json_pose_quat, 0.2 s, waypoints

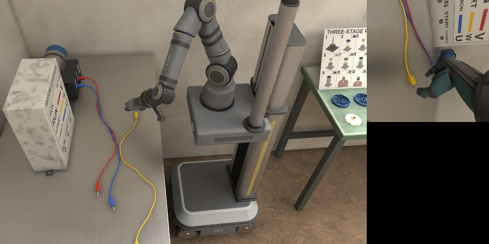R 402 63 49, -1 -57 -82, 100 -2 0, 22, tips 13 15 104, 13 63 105, 5 36 62. Base. Camera 357 981 943, -11 -68 -73, -99 12 4
{"arm": {"position": [0.402, 0.063, 0.049], "rotation": [0.210, 0.682, 0.667, -0.214], "gripper": 0.022, "thumb": [0.013, 0.015, 0.104], "index": [0.013, 0.063, 0.105], "middle": [0.005, 0.036, 0.062]}, "base": [0.000, 0.000, 0.000]}

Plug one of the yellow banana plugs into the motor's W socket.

{"arm": {"position": [0.403, 0.063, 0.029], "rotation": [0.210, 0.681, 0.667, -0.214], "gripper": 0.016, "thumb": [0.013, 0.019, 0.104], "index": [0.013, 0.059, 0.105]}}
